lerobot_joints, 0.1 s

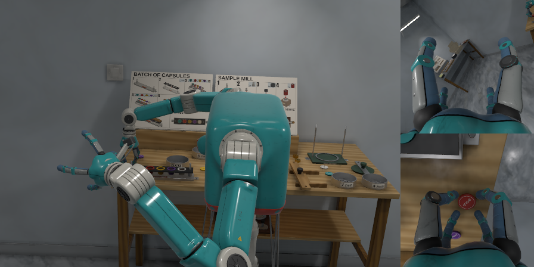R joints 53 64 -62 66 86 -74 50, 510 -487 24, 0 2 -100, 77 -63 -1, 46, tips 0 -30 123, 30 0 123, 0 29 124, -30 0 124. L joints 1 54 35 123 -72 56 -115, 416 376 385, 72 -69 -7, -69 -72 2, 126, tips 0 73 123, 73 0 123, 0 -73 123, -73 0 123. Torso joints 461. Base. Camera 58 1449 844, 6 -94 -32, -100 -8 4
{"right_j1.pos": 52.5, "right_j2.pos": 63.7, "right_j3.pos": -61.8, "right_j4.pos": 66.1, "right_j5.pos": 85.6, "right_j6.pos": -74.0, "right_j7.pos": 50.5, "right_grip.pos": 36, "right_thumb_x.pos": 0.0, "right_thumb_y.pos": -29.8, "right_thumb_z.pos": 122.9, "right_index_x.pos": 29.8, "right_index_y.pos": 0.0, "right_index_z.pos": 123.2, "right_middle_x.pos": 0.0, "right_middle_y.pos": 29.4, "right_middle_z.pos": 123.5, "right_ring_x.pos": -29.7, "right_ring_y.pos": 0.0, "right_ring_z.pos": 123.5, "left_j1.pos": 0.8, "left_j2.pos": 53.6, "left_j3.pos": 34.6, "left_j4.pos": 122.8, "left_j5.pos": -72.2, "left_j6.pos": 56.2, "left_j7.pos": -115.2, "left_grip.pos": 100, "left_thumb_x.pos": 0.0, "left_thumb_y.pos": 72.7, "left_thumb_z.pos": 123.1, "left_index_x.pos": 72.8, "left_index_y.pos": 0.0, "left_index_z.pos": 123.1, "left_middle_x.pos": 0.0, "left_middle_y.pos": -72.8, "left_middle_z.pos": 123.1, "left_ring_x.pos": -72.8, "left_ring_y.pos": 0.0, "left_ring_z.pos": 123.1, "t1.pos": 460.8, "forward.pos": 0.0, "left.pos": 0.0, "turn_left.pos": 0.0}

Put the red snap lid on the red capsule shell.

{"right_j1.pos": 51.5, "right_j2.pos": 62.6, "right_j3.pos": -61.9, "right_j4.pos": 64.6, "right_j5.pos": 85.0, "right_j6.pos": -72.6, "right_j7.pos": 49.8, "right_grip.pos": 35, "right_thumb_x.pos": 0.0, "right_thumb_y.pos": -27.8, "right_thumb_z.pos": 123.0, "right_index_x.pos": 27.7, "right_index_y.pos": 0.0, "right_index_z.pos": 123.3, "right_middle_x.pos": 0.0, "right_middle_y.pos": 26.9, "right_middle_z.pos": 123.5, "right_ring_x.pos": -27.1, "right_ring_y.pos": 0.0, "right_ring_z.pos": 123.6, "left_j1.pos": 0.8, "left_j2.pos": 53.6, "left_j3.pos": 34.6, "left_j4.pos": 122.8, "left_j5.pos": -72.3, "left_j6.pos": 56.2, "left_j7.pos": -115.2, "left_grip.pos": 100, "left_thumb_x.pos": 0.0, "left_thumb_y.pos": 72.7, "left_thumb_z.pos": 123.1, "left_index_x.pos": 72.8, "left_index_y.pos": 0.0, "left_index_z.pos": 123.1, "left_middle_x.pos": 0.0, "left_middle_y.pos": -72.8, "left_middle_z.pos": 123.1, "left_ring_x.pos": -72.8, "left_ring_y.pos": 0.0, "left_ring_z.pos": 123.1, "t1.pos": 460.8, "forward.pos": -0.1, "left.pos": 0.0, "turn_left.pos": 0.0}
